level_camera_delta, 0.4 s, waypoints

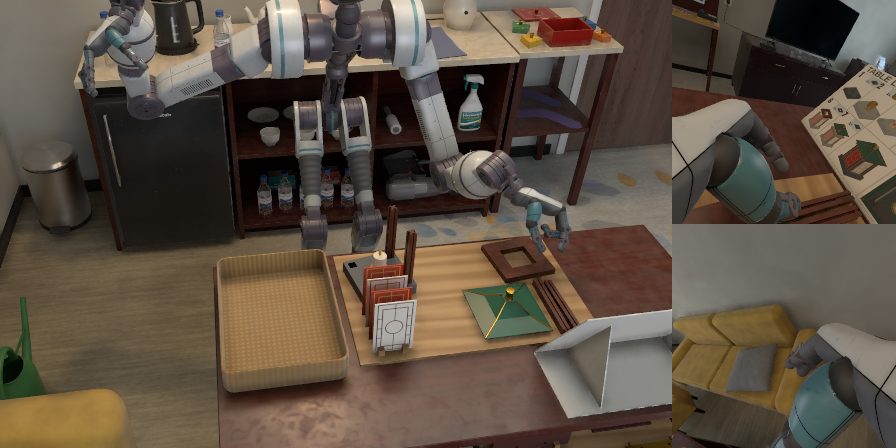R -557 759 1610, 45 58 -68, -89 29 -34, 119, tips 21 -14 152, 30 130 154, 6 130 155. L 579 1111 1369, 5 61 -79, -100 0 -7, 15, tips 22 -33 153, 23 -83 154, 9 -54 93. Base. Camera 2015, 1 61 79, 100 -1 0

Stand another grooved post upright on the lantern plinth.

R500500500t500500500 L523552497500486500499t500500500i500501500m500500500 B500500500
